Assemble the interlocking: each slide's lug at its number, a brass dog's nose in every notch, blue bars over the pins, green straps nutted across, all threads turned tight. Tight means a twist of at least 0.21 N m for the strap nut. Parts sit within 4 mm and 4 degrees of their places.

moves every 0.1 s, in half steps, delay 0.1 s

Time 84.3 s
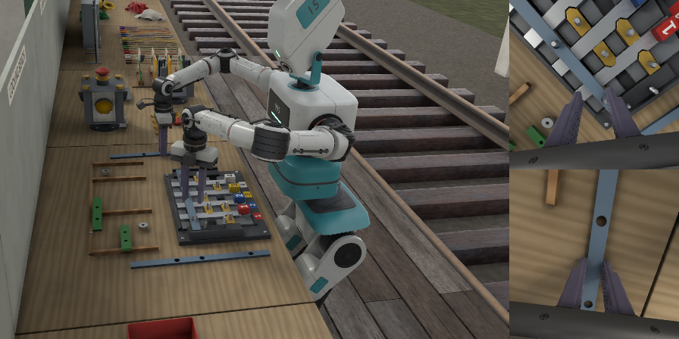C525 R424732751500600499471501596024e479651801 L465710622500600500590500457038e517635569

L527500390499566498500e577520443
L529504389499566498500e576524450
L525508391500564500500e573524458
L524520398498562501500e566526466
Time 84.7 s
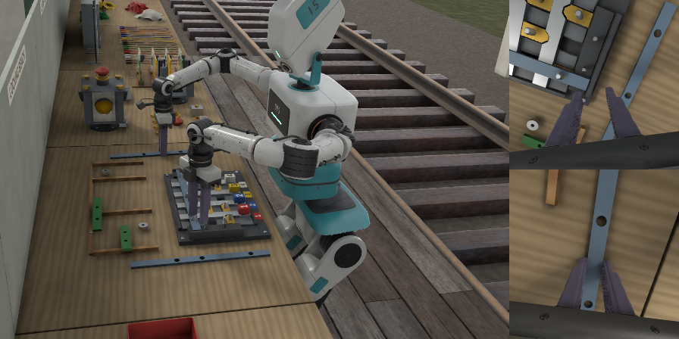C525 R424732751500600499471501596024e479651801 L471711598500600501559501419038e535640558

L523536412497558499500e551528476
L513544442497546499500e531522486
L506540472500532500500
L502522490500518500500
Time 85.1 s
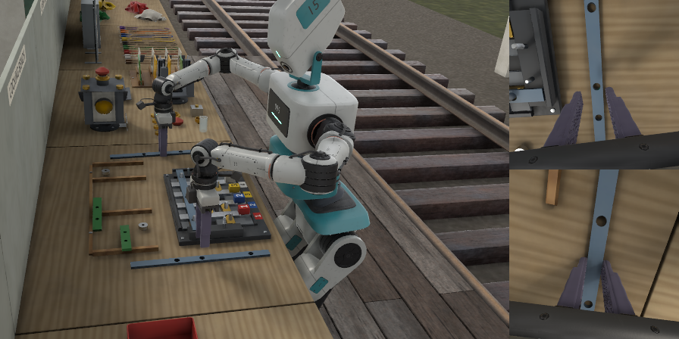C525 R424732751500600499471501596024e479651801 L474720584500600500528500404038e543645554

L499508498
hold
hold
L500520500
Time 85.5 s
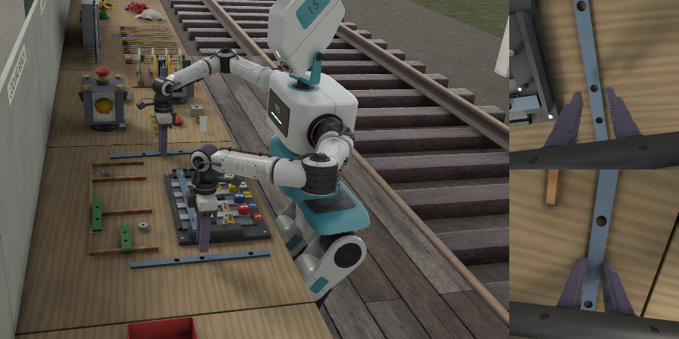C525 R424732751500600499471501596024e479651801 L474721584500600500525500403038e543646554

L500540500
L500546500
L500540500
L500528500
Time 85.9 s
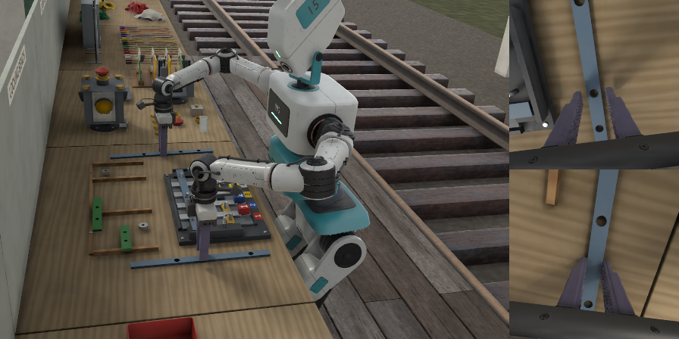C525 R424732751500600499471501596024e479651801 L474730584500600500525500403038e542649554

L500516500
L500508500
hold
hold
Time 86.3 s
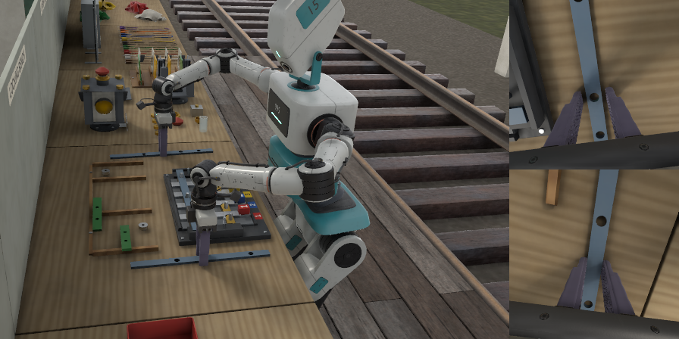C525 R424732751500600499471501596024e479651801 L474732584500600500525500403038e541650554

L500500500500500500462
hold
hold
hold
L500494500
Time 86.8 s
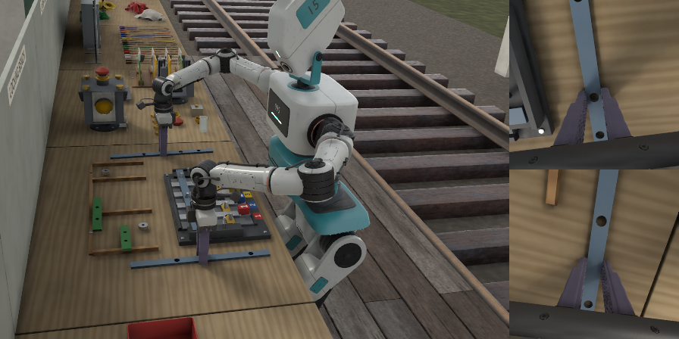C525 R424732751500600499471501596024e479651801 L474732584500600500525500403024e541650554

L501472502500498500500
L498444505498494501500
L497418521498478501500e500464504
L497404542500460500500
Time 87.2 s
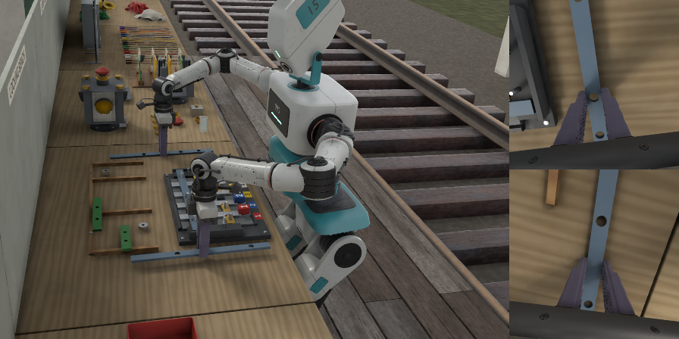C525 R424732751500600499471500596024e479651801 L474724585500600499530499404024e542648554

L495420574500446500500
L494450604501438502500
L495478617500434500500e436470533
L493492623502434499500e427470542
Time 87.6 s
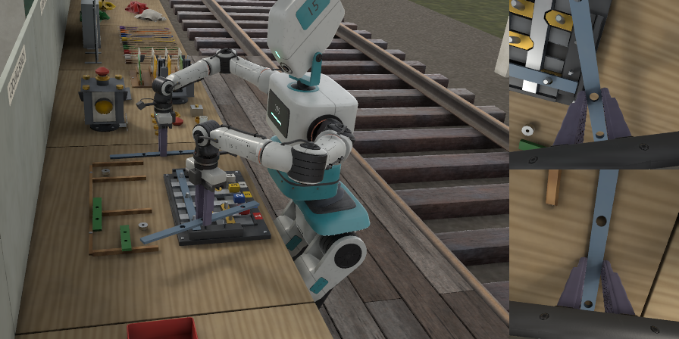C525 R424732751500600499471501596024e479651801 L473710606500600499573499431024e531638560

L492498625503434501500e423472552
L494498624501432502500e424472561
L493496623500432500500e424472570
L494498624503434501500e427476577
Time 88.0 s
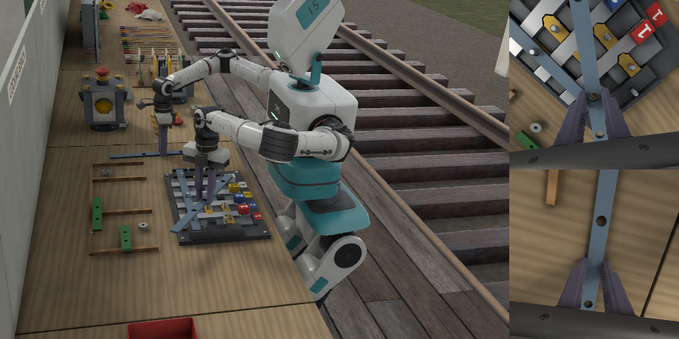C525 R424732751500600499471501596024e479651801 L472710630500600499596500471024e518633569

L494502620503436501500e434478583
L495508608503442501500e444484580
L495518574503458501500e462498558
L497526538503476501500e479508529
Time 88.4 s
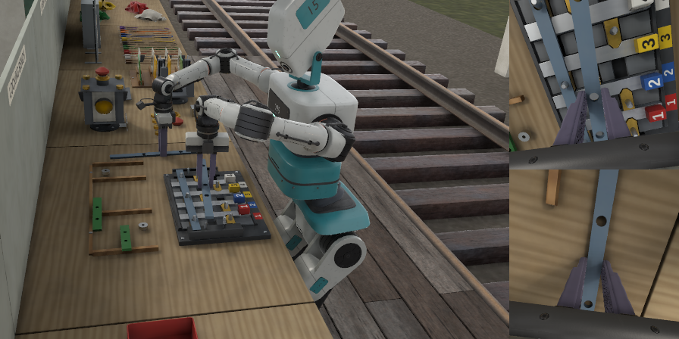C525 R424732751500600499471501596024e479651801 L471712656500600499598500520024e501629590

L497518513
L497504504500498500500
hold
hold
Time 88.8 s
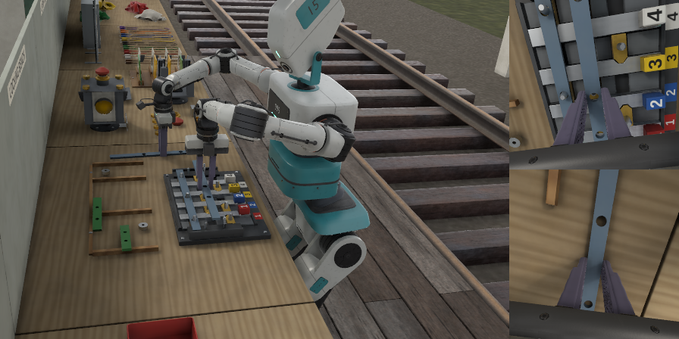C525 R424732751500600499471501596024e479651801 L470715658500600499597500524024e500630592

L501502497
L501510497502500499500
L502518499
L500522500
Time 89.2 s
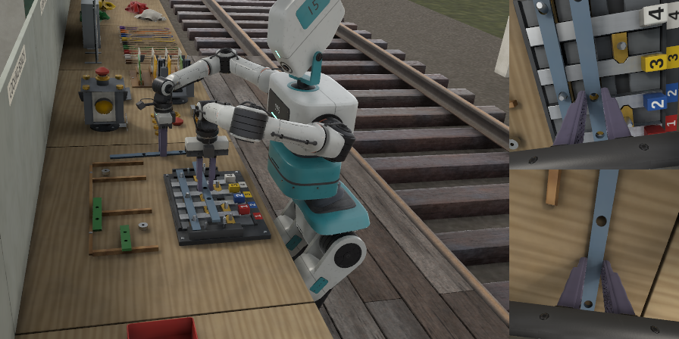C525 R424732751500600499471501596024e479651801 L470717658500600500597500524024e500631591

L500524500
L500522500
L500516500
L500510500
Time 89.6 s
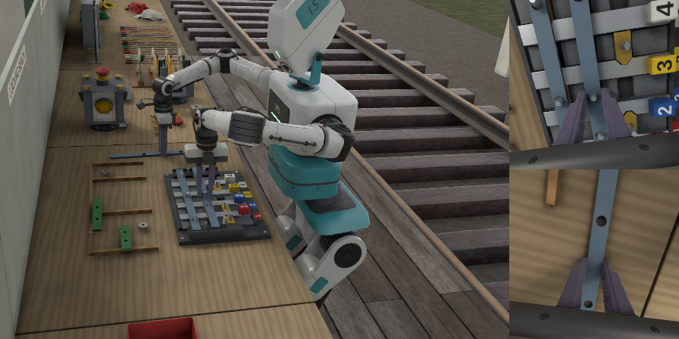C525 R424732751500600499471501596024e479651801 L470723657500600500597500524024e499634591

hold
hold
L501502502500500500510
L501502502500500500509
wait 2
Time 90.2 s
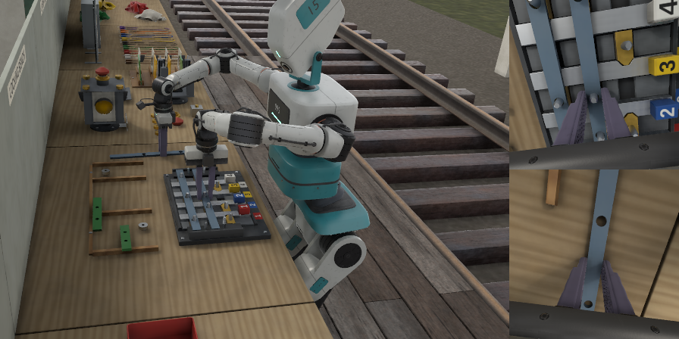C525 R424732751500600499471501596024e479651801 L470724657500600500597500524024e498635591

hold
hold
R500496500 L499496498
R500474500 L500482500
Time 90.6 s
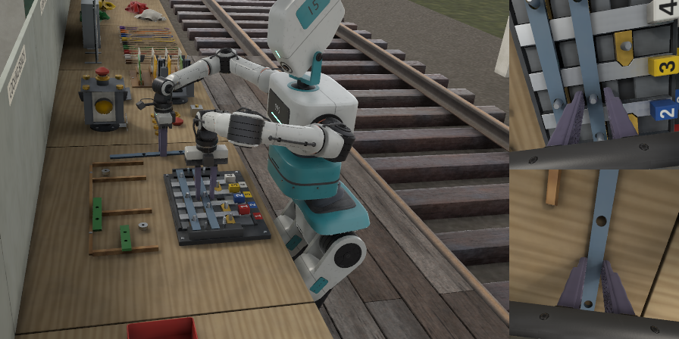C525 R424732751500600499471501596024e479651801 L470724658500600500597500524033e498635591

R503448496500502500500 L499464498500500500508e510476497
R510420484500514500500 L495448491
R520406469500526500500 L484442481
R535418442501536502500 L466456464498500501500
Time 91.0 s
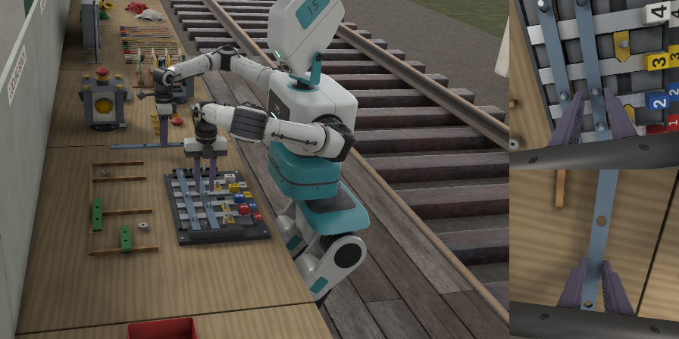C525 R426717748500600499481501598024e479647801 L468714656500600500597500524034e501630590

R551444420500544500500e486468480 L451476448497500499500
R561472408499546498500 L443490441497500499500
R564490405499546498500 L442496440496500500500e503506492
R565498402500546500500 L441498438496500500500e500504496
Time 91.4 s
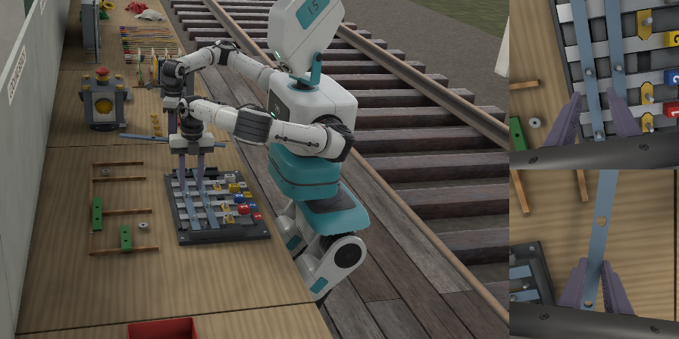C525 R437710731500600500513500599024e476643797 L458710645501600499597500524041e502631587

R566496401498546501500 L441500438496500500500e497508499
R566496401497546499500 L441502438496500500500e493512504
R564498400497546499500 L442500440496500500500e492510506
R565498399499546498500 L441498441496500500500
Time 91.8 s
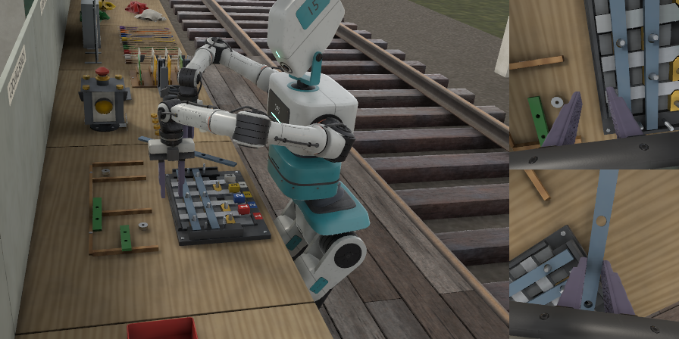C525 R453710707499600500552500586024e466636781 L444710630502600495597499524041e501633587

R566498401499546498500 L442500440496500500500
R566498401497546499500 L442502440496500502500
R566498401497546499500e480474398 L441500441496500502500
R565498399497546499500e488472392 L441506441496500500500
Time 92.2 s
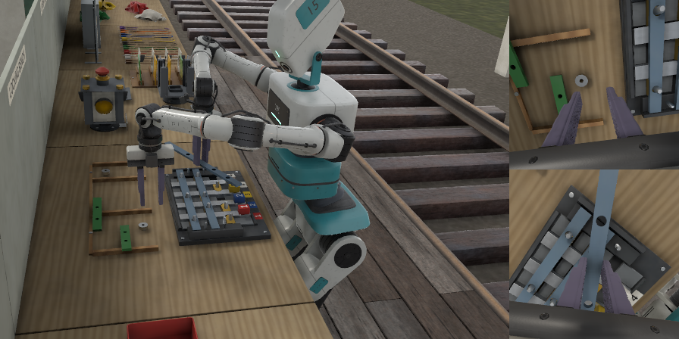C525 R468710686499600501579500561024e459631759 L431710616503600493597499524041e498637591

R564498400497546499500e497476389 L441512442494500501500
R562502406497544499500e505482394 L449526448
R555506414497540499500 L457536455496500502500
R539518440498528501500 L471536470496500502500
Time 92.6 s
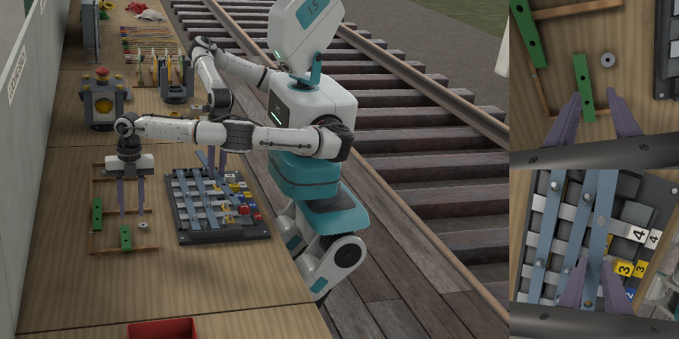C525 R481711666500600501595500531024e460626735 L420715604503600491597499524041e492645600

R519526468497516499500 L485532488496500502500
R505516488 L494518496
R500502496
hold
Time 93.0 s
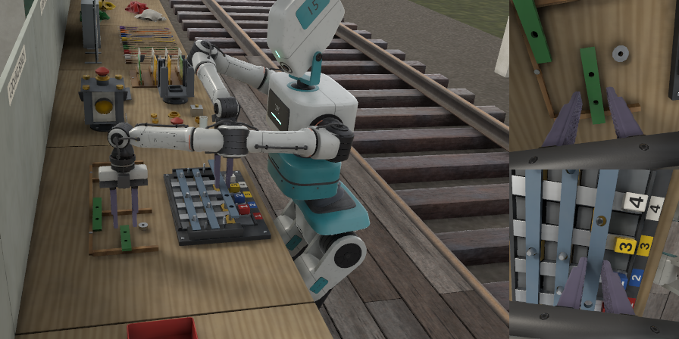C525 R484715661500600499597500524024e460628730 L418720603503599489597500524041e491648602

R500498500
L500502500
R500506500503500501500 L500514500
R500512500 L500530500499500498500
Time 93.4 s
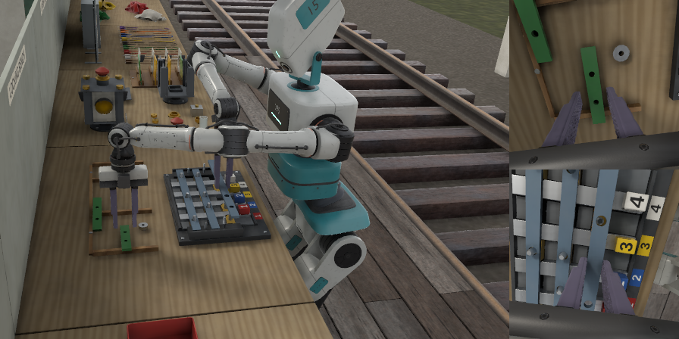C525 R484716661500600500597500524024e460628729 L418721603502599489597500524041e491649602

R500518500 L499538498
R500522500 L501540497
R500524500 L501528497
R500522500 L501516497
